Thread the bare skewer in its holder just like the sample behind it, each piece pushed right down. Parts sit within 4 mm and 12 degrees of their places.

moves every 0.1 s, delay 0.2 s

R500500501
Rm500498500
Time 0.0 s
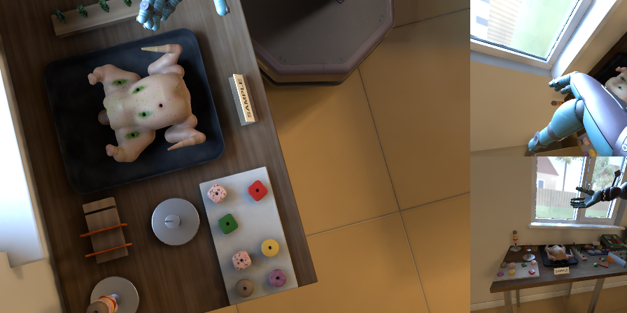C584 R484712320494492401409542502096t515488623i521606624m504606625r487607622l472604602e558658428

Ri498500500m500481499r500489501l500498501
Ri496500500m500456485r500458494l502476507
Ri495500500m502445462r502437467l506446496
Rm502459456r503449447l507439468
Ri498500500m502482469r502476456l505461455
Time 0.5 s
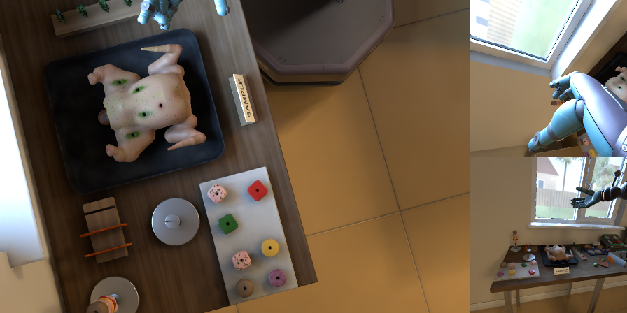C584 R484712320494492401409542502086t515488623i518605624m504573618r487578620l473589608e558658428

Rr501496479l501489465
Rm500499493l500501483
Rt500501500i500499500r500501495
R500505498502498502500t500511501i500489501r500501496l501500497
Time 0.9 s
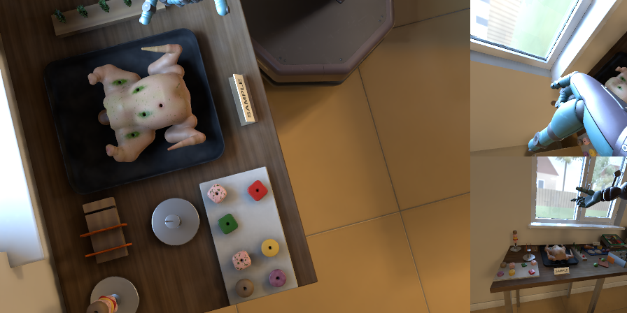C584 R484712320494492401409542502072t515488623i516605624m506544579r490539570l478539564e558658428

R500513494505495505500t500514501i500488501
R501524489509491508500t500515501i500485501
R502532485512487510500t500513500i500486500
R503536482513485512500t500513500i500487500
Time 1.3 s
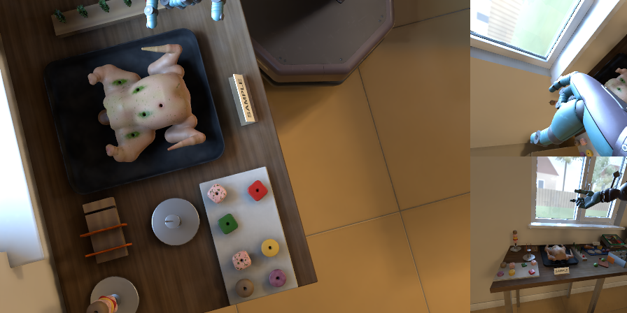C584 R484715319497495400408539501054t515499624i516594625m506544575r490540566l479539560e557658427

R503538481514485512500t500510500i500491500m500500499r500500499l500500499
R504538481514485513500t500505500i500497500
R504538481514485513500t500508499i500491499
R504538482514485513500t501518497i501481497m500500497r500500497l500500498
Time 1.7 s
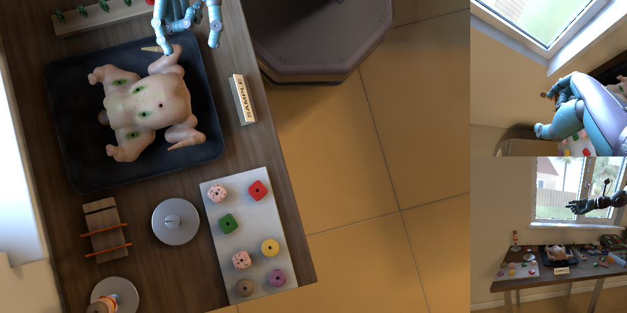C584 R486728313513511402404527490033t515513624i516579625m506544574r490540566l479539559e550657416

R504538481514485513500t500499500i500502500m500500501r500500501l500500501
R504538481514485513500i499508501m500500501r500500501l500500501
R504538481514485512500
R505538481515485512500
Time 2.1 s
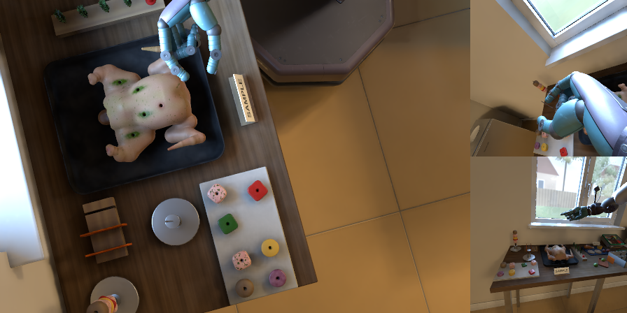C584 R488742306527531409404516477021t516522624i516572625m506543573r490540565l479539559e542658403

R505537480514485513500i500501500
R505537480514485513500
R505538480514485513500
R505538480514486513500
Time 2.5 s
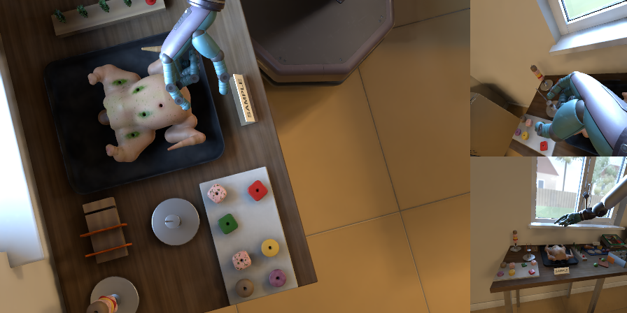C584 R489755299536550421408507462032t515514624i515579625m506543574r490540566l479539560e535661391

R505537480514486513500
R506537480514486513500
R506537480514485513500e493517469
R505533483513487511500e495516471
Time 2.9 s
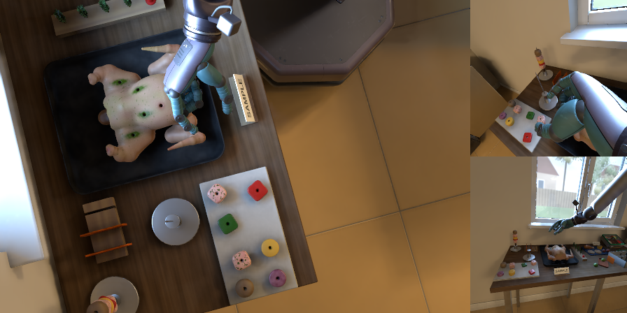C584 R491769293540567438415501447032t515514624i515579625m506543574r490540566l479539560e530665381

R504527486511489509500e497514477
R503518491507493506500e498509485
hold
R501503500501499502500
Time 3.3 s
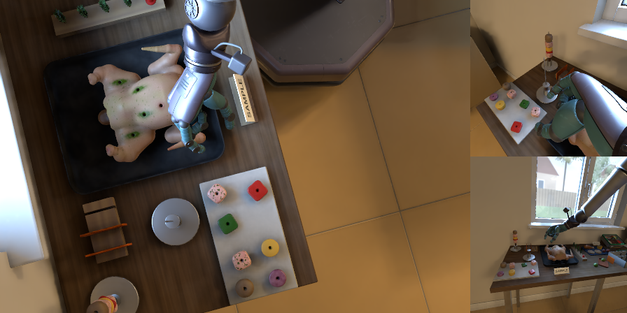C584 R493781287539580455424500435032t515514624i515579625m506543574r490540566l479539560e528671371

hold
hold
hold
hold
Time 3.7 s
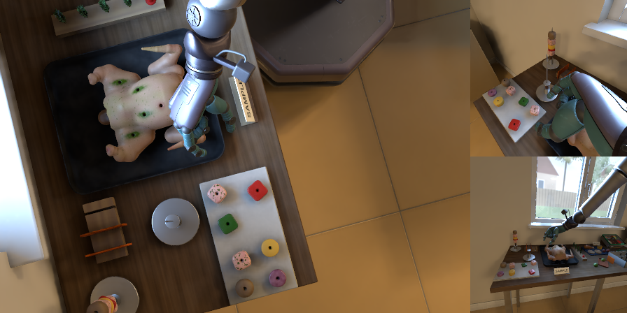C584 R493783286538582457425500434032t515514624i515579625m506543574r490540566l479539560e528672369

hold
R499498502
R500498503
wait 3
R502504492t500502500i500499500
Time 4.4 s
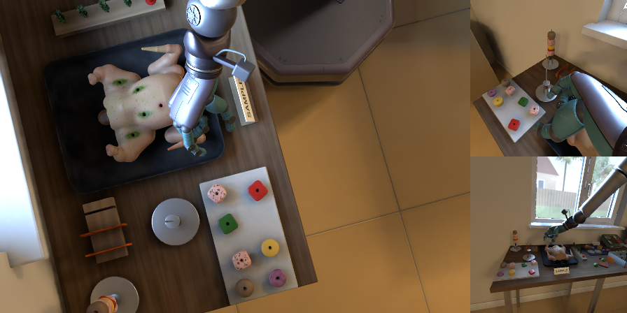C584 R493782287538582457425500434032t515514624i515579625m506543574r490540566l479539560e528672369

R504509481499501499500t500507500i500494500m500500499r500500499l500500499
R507517467499502499500t500501500i500499500m501500500r500501500l501500500
R510522456499504499500t500506499i500494499m500500499r500500499l500500499
R512526448499505499500t500498500i500502500m500500501r500500501l500500501
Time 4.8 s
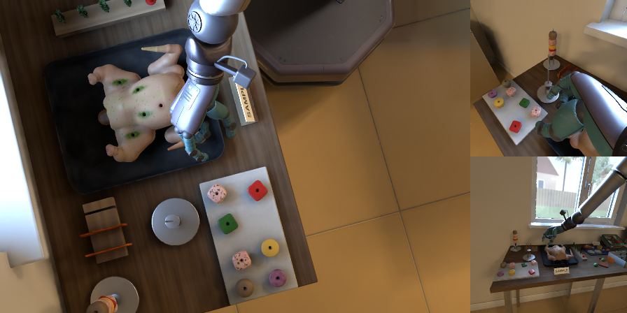C584 R494784283538582456425500434027t515518624i515576625m506543574r490540566l478539559e528673367

R514528443499505500500
R514530442499505500500
R514531442499505500500i500501500e517544457
R513532443498505499500e517547459
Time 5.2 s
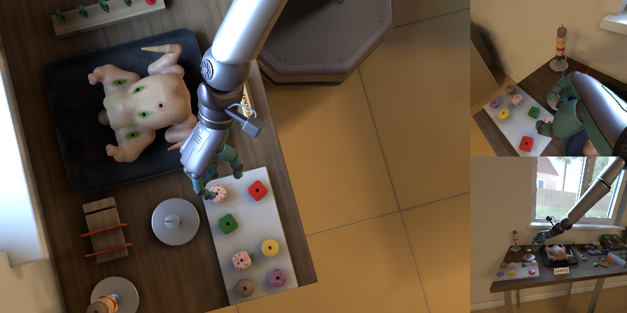C584 R497793265536581454422500438028t515517624i515577625m506543574r490540566l478539560e529682355

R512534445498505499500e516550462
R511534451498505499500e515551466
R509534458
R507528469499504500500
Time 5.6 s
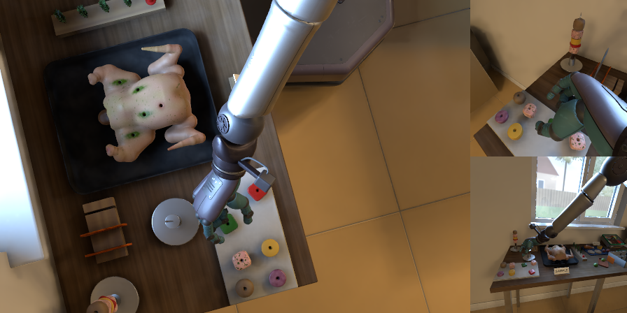C584 R501805245535580451418500442029t515516624i515577625m506543574r490540566l478539560e533697341

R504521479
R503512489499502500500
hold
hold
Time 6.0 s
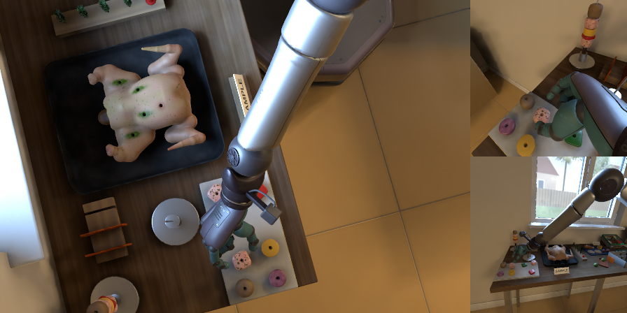C584 R504814234533580449416500445029t515516624i515577625m506543574r490540566l478539560e537711334

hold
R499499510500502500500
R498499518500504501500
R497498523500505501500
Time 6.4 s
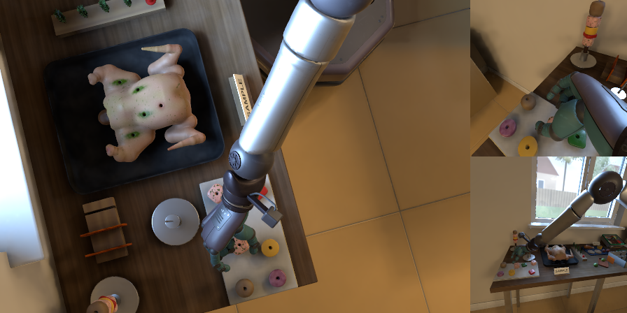C584 R504815234533579449416500446029t515516624i515577625m506543574r490540566l478539560e537713333

R497498522500505501500
R498498515
hold
hold
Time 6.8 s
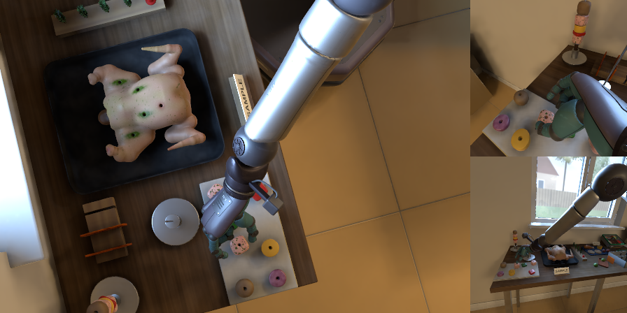C584 R503815240530580447413499450029t515516624i515577625m506543574r490540566l478539560e544711333

hold
R500508500
R501517500
R502523499
R502522499500499500500
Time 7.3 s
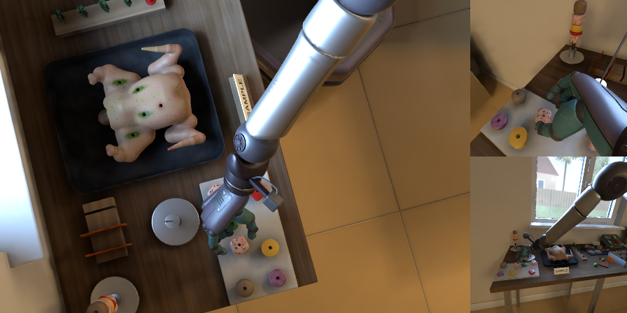C584 R503815241529580447413499451029t515516624i515577625m506543574r490540566l478539560e546711333

R501518499
R500514500
R500508501
R500503501
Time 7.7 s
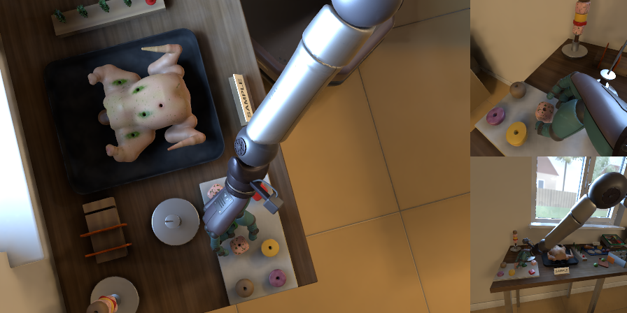C584 R503823240530580448413500450029t515516624i515577625m506543574r490540566l478539560e546718330

hold
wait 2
Rt500505500i500495500
hold
Rt500505500i500495500
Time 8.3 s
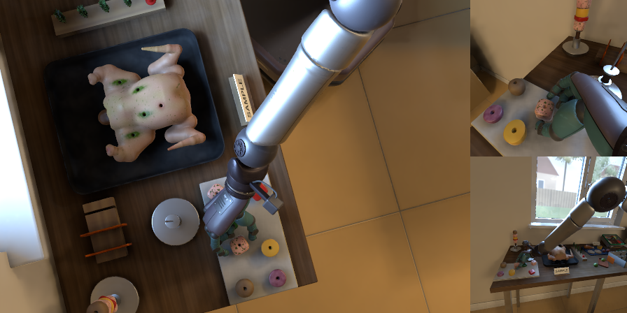C584 R503825240530580448413500450029t515516624i515577625m506543574r490540566l478539560e547720330

Rt500504500i500495500
Rt500504500
Rt500504500i500495500
Rt500504500i500495500
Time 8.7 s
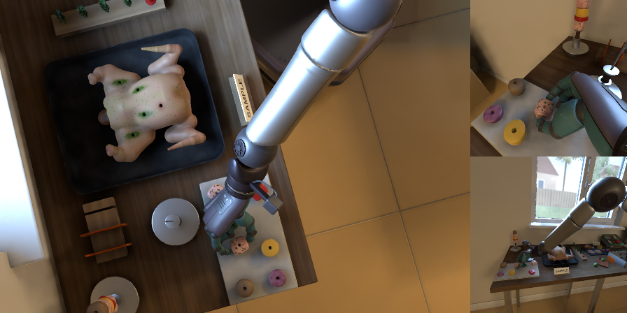C584 R503825240530580448413500450021t515522624i515572625m506543574r490540566l478539560e547720330

Rt500501500i500498500
Rt500506499i500494499m500500498r500500498l501500498
Rt500510497i501490497m500500497r500500497l501500497
R500494501t500511497i501489497m500500497
R500485502t501513497i502488497m500500497r500500497l501500497
R498472503500501500500m500500497r500500497e498478507
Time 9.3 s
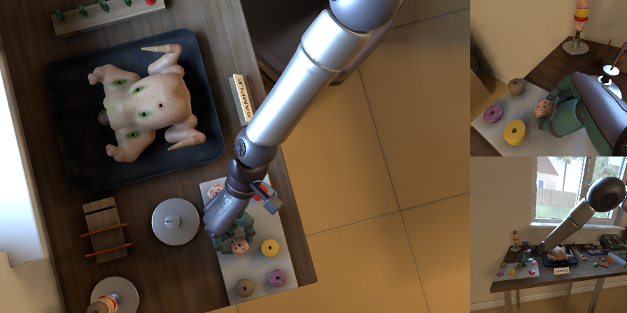C584 R503825240530580448413500450016t515525624i515568625m506543573r490540565l479539558e547720330

R494460506500502500500m500500497r500500497l500500498e496467512
R489451509500503500500m500500497r500500497l500500498e493461516
R482446514500505500500
R477445518500507500500m500500497r500501497l500501498
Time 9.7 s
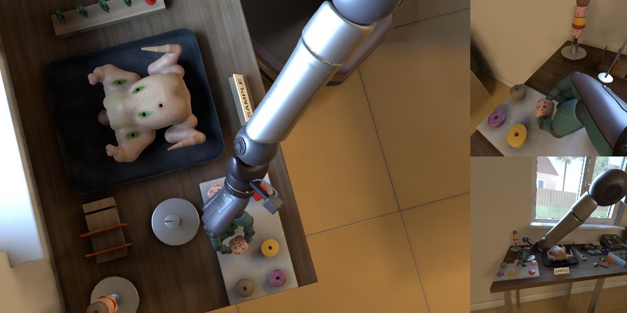C584 R503818240529580447413500451015t515525624i516568625m506544569r490540561l479539555e546714332

R474445521500508500500
R472445522500508500500m500500497l500501498
R471445522500508500500m500501498r499501498
R469447523500508500500
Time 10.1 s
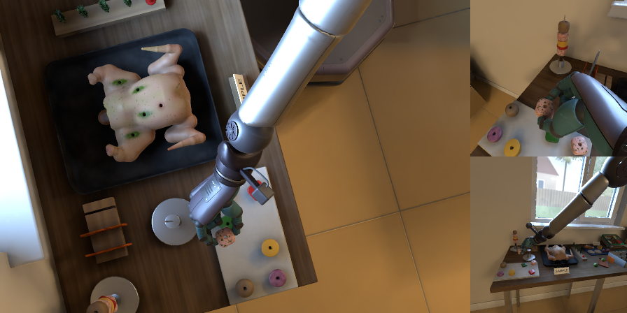C584 R496800245525580445409499458015t515526624i516568625m506544566r491541558l479540553e543699339

R466450524500508500500
R464457524500508500500m500501499r500502499l500501499
R462465522500507500500
R466476519500506500500
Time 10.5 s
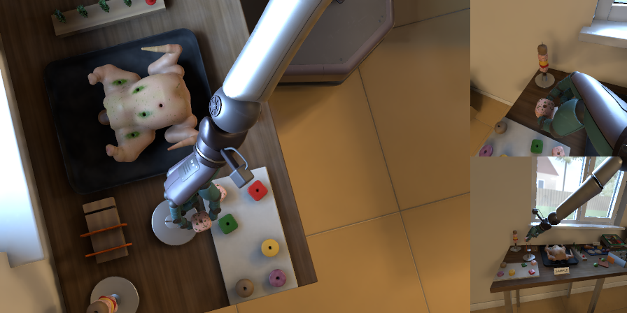C584 R485782253520580443406499466015t515526624i516568625m506544564r490541557l478541552e538686350

R472485515500505500500
R481492510500504500500
R490496506
Rt503512497
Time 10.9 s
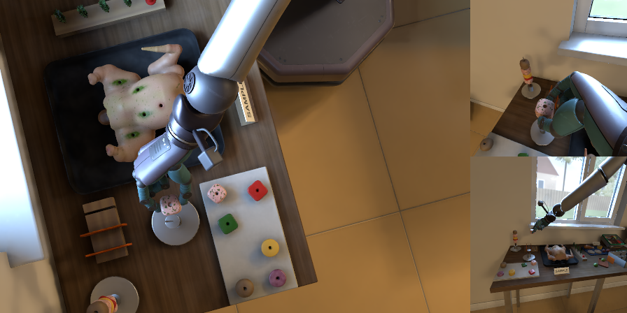C584 R473773259515580442403499474016t515526624i516568625m506545563r490543556l478542551e532680357

hold
hold
hold
R502500493t501511498
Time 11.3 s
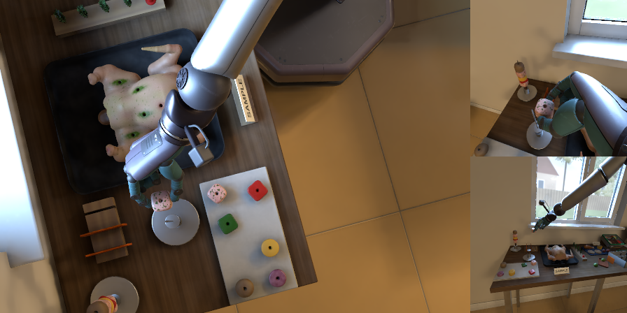C584 R471772260514580442403499476016t516526624i516568625m506545563r490543556l478542551e531680357

R503502484
R504504478
R503507479
R502509486
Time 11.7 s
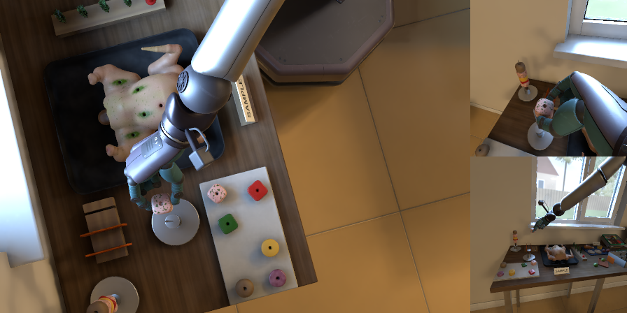C584 R471773258514580441403499476016t516525624i516568625m506545563r490543556l478542551e531681356

R501511493
R500513499
R500516501
R500523502t500512497
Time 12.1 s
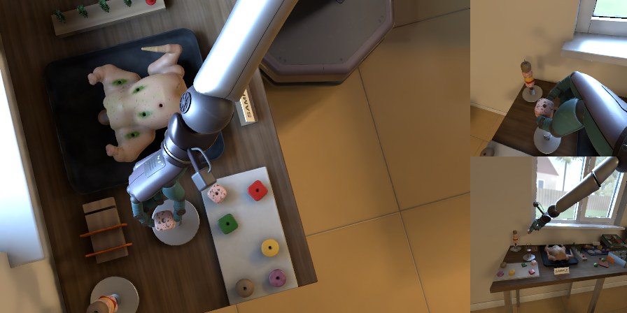C584 R472775252514580442403500476016t516525624i516568625m506545563r490543556l478542551e531685352

R500530502
R501540502
R500546502
R500549502
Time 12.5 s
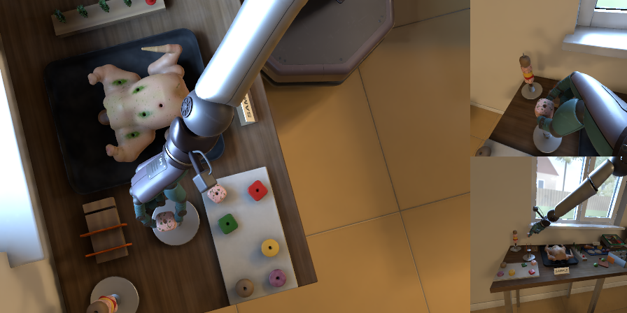C584 R472783252514580442403500476016t516526624i516568625m506545563r490543556l478542551e532690348

R500548501e511537475
R500541501e510534479
R500532501e508528484
R500522502e505521489
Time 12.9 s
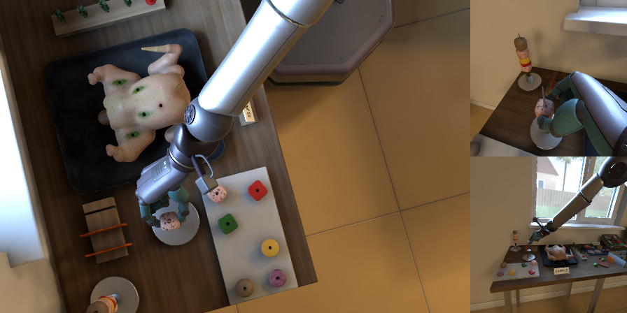C584 R472799252514580442403500476016t516526624i516568625m506545563r490543556l478542551e535700339

R500515502e503514493
R500508502e502509496
Re501504498
hold
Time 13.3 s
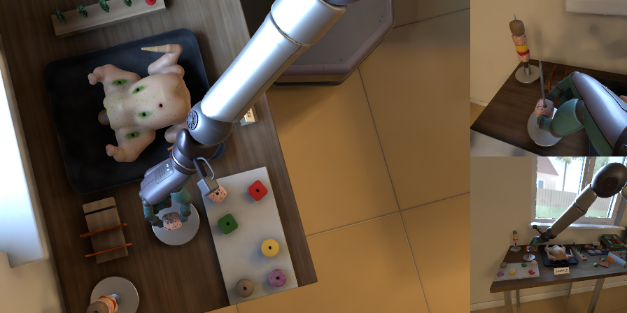C584 R472808252514580442403499476016t516526624i516568625m506545563r490543556l478542551e537708335

hold
hold
R500500502t500508498i500491498
R500499502t500503499i500497499
Rt500499500i500501500
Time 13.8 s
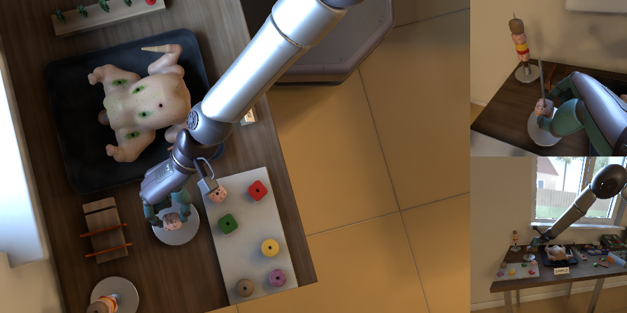C584 R472809252514580441403499476016t516526624i516568625m506545563r490543556l478542551e537709334

R500499502t500497500i501503500
Rt500495500i501505500
Rt499491500i500509500m500499505r500498504l500499504
R500498501t499493500i499507500m500498507r500499504l500499503
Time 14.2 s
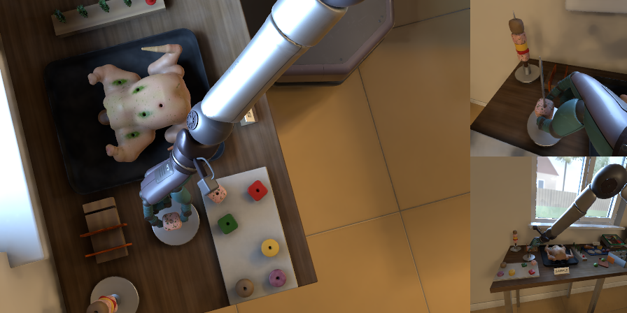C584 R472809252514580441403499476019t516524624i516570625m506545563r490543556l478542551e537709335

Rt499496500m500498507r500498507l501498506
Rm500500506l500499503
Rm500500504r500500503l500500503
Rm500500503r500500502l500500502
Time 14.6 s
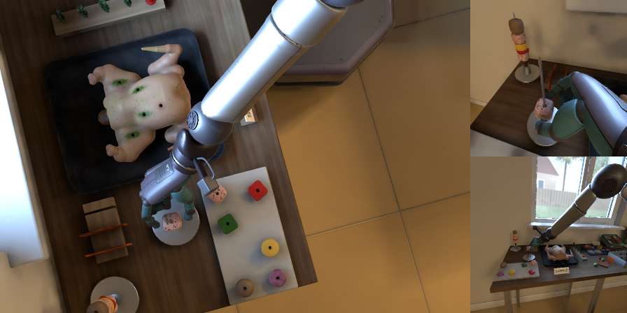C584 R472809252514580442403499476029t515516624i515577625m506544568r490542559l478540554e537709335

Rr500500502
Rm500500501
Rr500500502l501500501
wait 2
R498495509t500503500i500497500
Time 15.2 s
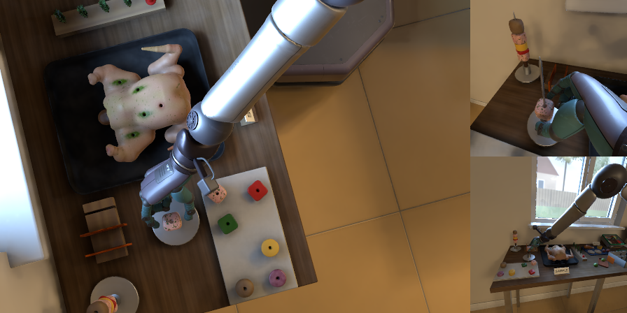C584 R472809252514580442403499476030t515516624i515578625m506543574r490541566l479539559e537709335

R497491518t501508499i501493499m500500498r500500498l500500499
R500488528500498500500t500503500i500498500m500501500r500499500l500499500
R508487533500496500500t500499500i500501500m500500501l500500501e505478511
R524493529501491500500r500500501l500500501e509480510
R540499521501486500500e514485507
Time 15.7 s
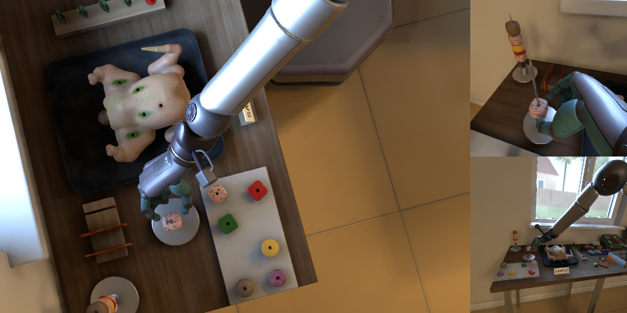C584 R471807256514580442403499475022t516521624i516573625m506544573r490540565l479539559e537705336

R552505514501482500500
R557508511501481500500
R558510509501482500500
R557512508501483501500
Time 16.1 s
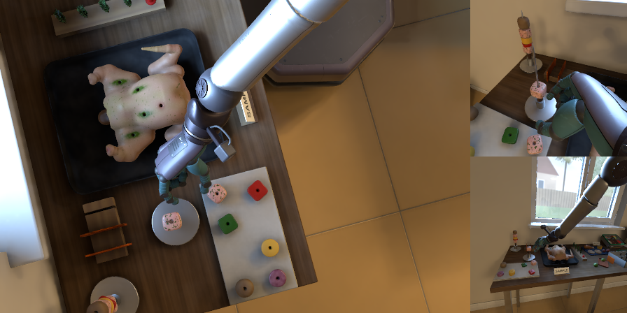C584 R483806264522581445407499463027t515518624i515576625m506543575r490540566l479539560e542699339

R551515507501483501500e517505497
R544518506501484501500e513508495
R531517505501486500500e506510494
R521515504501489500500e501509495
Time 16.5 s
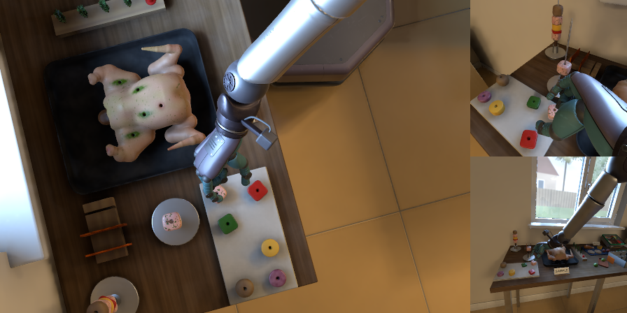C584 R502810266532581451417499444027t515518624i515576625m506543575r490540566l479539560e548698339

R511509503
hold
hold
hold
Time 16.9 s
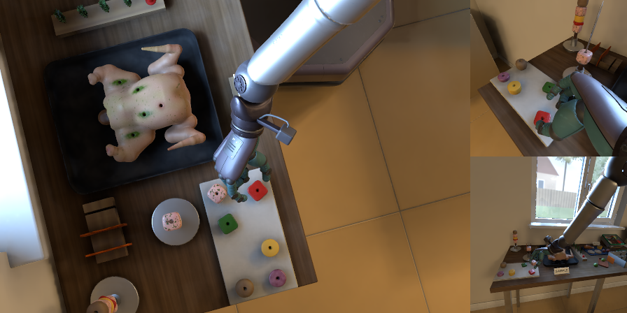C584 R511816267538582457425500434027t515518624i515576625m506543575r490540566l479539560e550701338

hold
R500508501
R501517500
R502524499
R502523499
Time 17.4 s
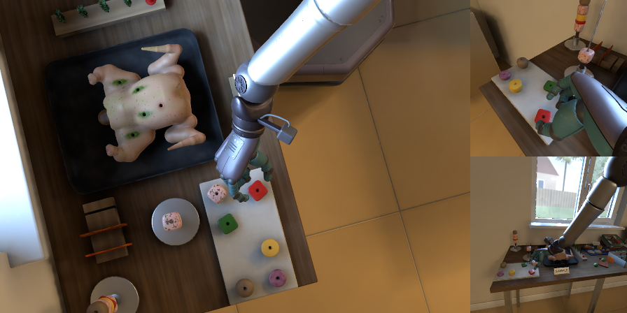C584 R512817268538582457426500433027t515518624i515576625m506543575r490540566l479539560e550702337

R502519500
R501514501
R501508501
R500503500
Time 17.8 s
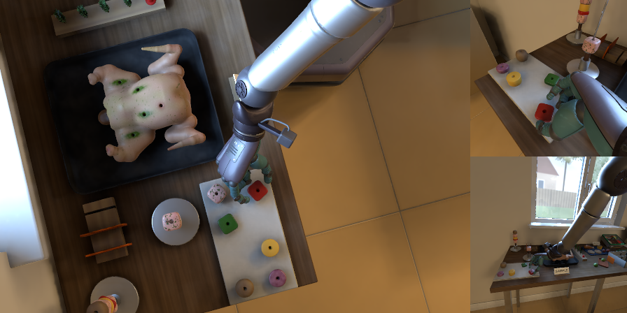C584 R512824267538582458426500433027t515518624i515576625m506543575r490540566l479539560e550709334

hold
hold
hold
Rt499505500i500496500
hold
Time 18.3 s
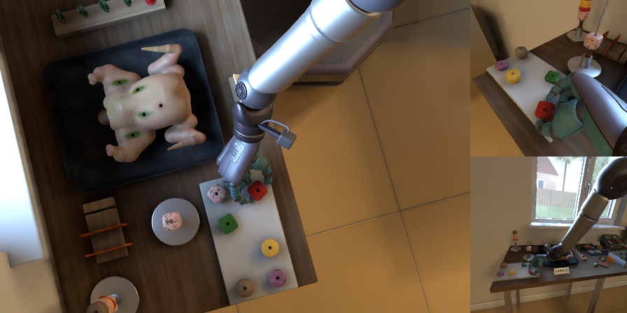C584 R512826267538582458426500433027t516517624i515576625m506543575r490540566l479539560e550711333

hold
Rt499504500i500496500
Rt499504500
Ri500496500
Rt498504500i499496500
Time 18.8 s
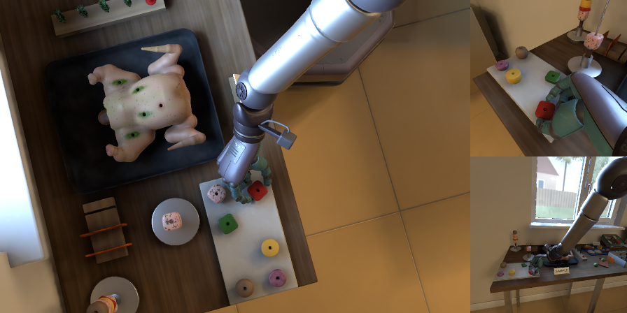C584 R512827267538582457426500433021t516521624i515572625m506543575r490540566l479539560e550711333

Rt498504500i499499500
Rt499504499i500497499m500500499r500500499
Rt500508498i501493498m500500497r500500497l500500498
Rt500511497i502489497l501500497
Ri501490498m500500497r500500497
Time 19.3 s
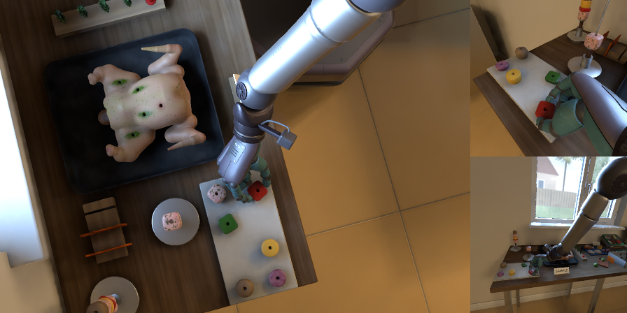C584 R512826266538582457426500433018t516523625i515570625m506543574r490540566l479539560e550711333

Ri501490498m500500497r500500497l501501497
R500498502t499510498m500500497r500500497
R500496502m500500497r500500497l500500498
R500494502m500500497r500500497l500500498
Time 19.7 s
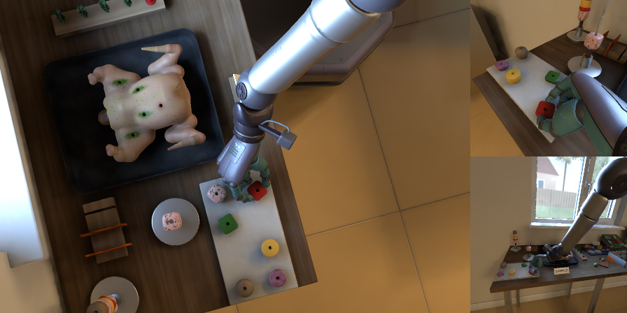C584 R512827267538582457426500433016t517525624i515568625m506543570r490540562l479540556e550711333

R500488501t500506499i501494499m500500497l500500498e501492503
R499480501t500503500i500497500m500500497r500501498l500501498e501486506
R495469500500501500500m500501498e499476511
R489459500500503500500t501504499m500501500r499502500l500501500e496468517
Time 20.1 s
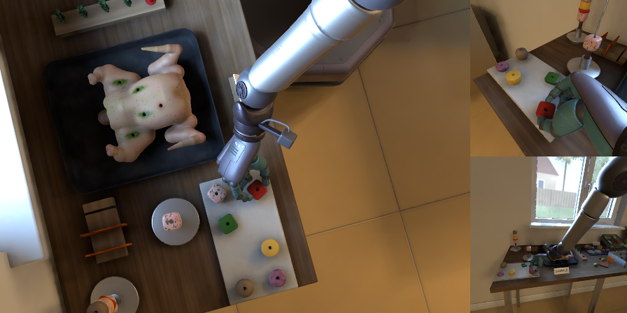C584 R512824267538582458426500433016t515525624i515568625m506543566r490540559l479540553e550709334

R481451500500507500500t501506499i501494499l500500501
R473447500500510500500
R468445499500513500500
R465445499500514500500
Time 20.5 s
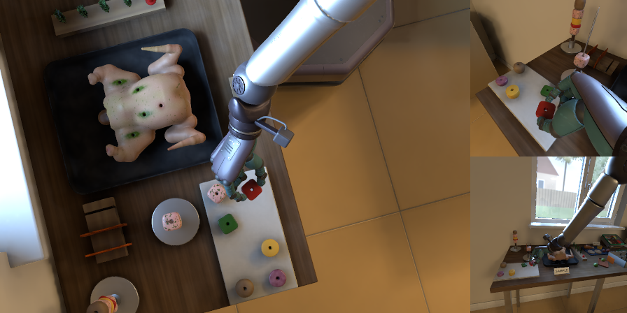C584 R508811266536582456423500437017t516524624i515569625m506544565r490542558l478541553e549700339

R464446498500514500500
R463446497500513500500e480470528
R460448496500513500500e475474527
R457452494500514500500e469480526
